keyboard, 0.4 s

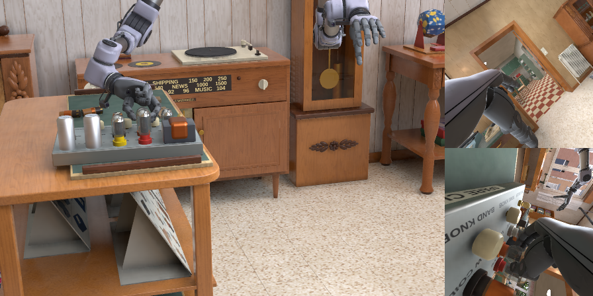R -230 477 1764, 19 41 -89, 97 4 23, 30, tips 12 24 124, 22 69 125, 5 69 126, -12 43 55, -28 41 50. L 378 323 1836, 2 80 -60, 8 59 80, 96, tips 15 12 123, 26 -105 124, 5 -106 125, -16 -106 122, -40 -102 103. Base. Camera 573, -1 31 95, 100 2 0

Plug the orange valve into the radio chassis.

R> d1 r2 s1 x15 middle 0 0 -1
